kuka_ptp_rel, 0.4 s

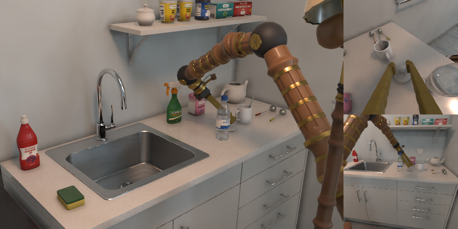R joints -34 40 81 -43 81 125, 890 333 239, 18 -69 -70, -97 -26 0, 42. Camera -914 541 924, 93 4 -35, 5 -100 1

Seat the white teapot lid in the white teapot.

PTP_REL {A1 0.10, A2 0.59, A3 0.77, A4 0.21, A5 -1.22, A6 0.71}
GRIP(29.9)
